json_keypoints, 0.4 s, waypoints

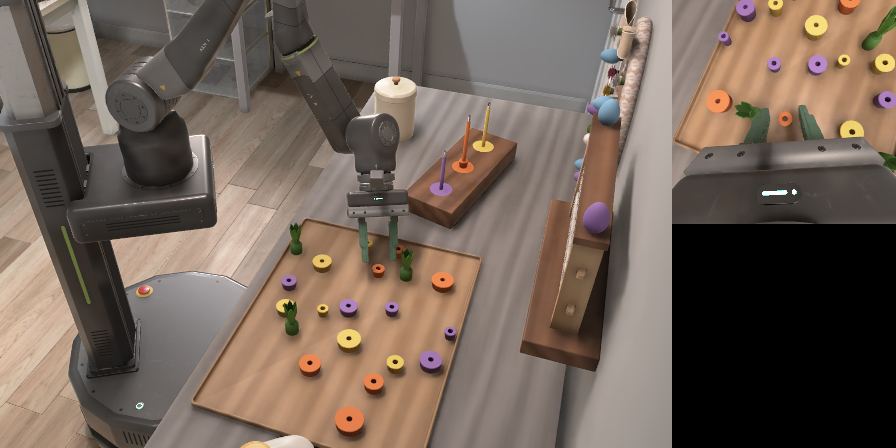R 468 -366 56, -7 -57 -82, -99 11 0, 41. Base. Camera 229 -1293 934, 13 76 -64, 98 -18 -1
{"arm": {"points": [476.1, -296.7, 154.2, 498.5, -368.9, 56.1, 437.7, -362.1, 56.3]}, "base": [0.0, 0.0, 0.000]}

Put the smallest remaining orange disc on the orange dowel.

{"arm": {"points": [476.1, -295.3, 121.9, 498.6, -367.4, 23.8, 437.8, -360.6, 24.0]}, "base": [-0.1, 0.1, 0.000]}
